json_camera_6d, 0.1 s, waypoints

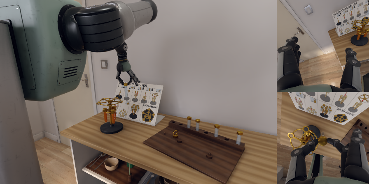R -85 -62 1095, 8 90 43, 99 -1 -17, 22, tips 0 -21 145, 23 86 142, 0 18 146, -23 78 144. L -609 -123 1003, 50 15 85, 67 56 -49, 126, tips 0 76 145, 23 -74 147, 0 -74 147, -23 -74 147. Base. Camera 1345, -3 -96 -26
{"right": {"position": [-0.085, -0.062, 1.095], "rotation": [0.144, -0.438, 0.887, 0.986, -0.012, -0.166], "gripper": 0.022, "thumb": [0.000, -0.021, 0.145], "index": [0.023, 0.086, 0.142], "middle": [0.000, 0.018, 0.146], "ring": [-0.023, 0.078, 0.144]}, "left": {"position": [-0.609, -0.123, 1.003], "rotation": [0.550, -0.814, -0.184, 0.669, 0.562, -0.487], "gripper": 0.126, "thumb": [0.000, 0.076, 0.145], "index": [0.023, -0.074, 0.147], "middle": [0.000, -0.074, 0.147], "ring": [-0.023, -0.074, 0.147]}, "base": [0.000, 0.000, 0.000]}

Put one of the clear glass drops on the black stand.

{"right": {"position": [-0.185, -0.081, 1.100], "rotation": [0.141, -0.438, 0.888, 0.987, -0.013, -0.163], "gripper": 0.007, "thumb": [0.000, -0.013, 0.142], "index": [0.023, 0.089, 0.140], "middle": [0.000, 0.005, 0.141], "ring": [-0.023, 0.079, 0.144]}, "left": {"position": [-0.609, -0.123, 1.003], "rotation": [0.551, -0.813, -0.186, 0.666, 0.564, -0.488], "gripper": 0.126, "thumb": [0.000, 0.076, 0.145], "index": [0.023, -0.074, 0.147], "middle": [0.000, -0.074, 0.147], "ring": [-0.023, -0.074, 0.147]}, "base": [0.000, 0.000, 0.000]}
